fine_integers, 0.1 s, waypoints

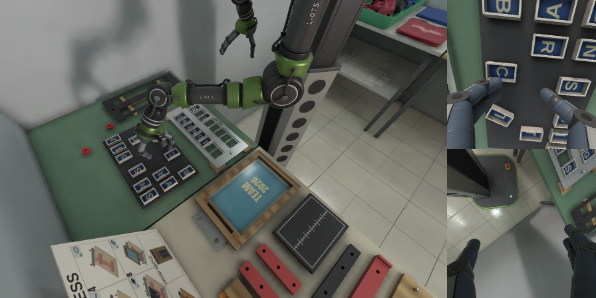R 80 -221 1037, 22 0 -98, 98 0 22, 126, tips 0 -75 146, 12 74 147, -12 74 147. L 465 169 902, -1 -1 -100, 88 47 -1, 59, tips 0 38 145, 12 -38 146, -12 -38 146. Base. Camera 336 647 1534, -14 -57 -81, -98 19 4
7998,-22134,103736,21065,21056,2326,12610,0,-7498,14553,1151,7376,14669,-1152,7377,14669,46502,16911,90171,-16117,-26913,207,5896,0,3836,14504,1152,-3751,14646,-1151,-3790,14643,0,0,0

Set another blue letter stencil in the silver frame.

8031,-22153,103727,21027,21032,2367,12610,0,-7483,14560,1151,7360,14675,-1151,7360,14675,48761,20330,89056,-16159,-26938,10,5965,0,3704,14526,1151,-3752,14640,-1151,-3712,14642,-12,10,-12
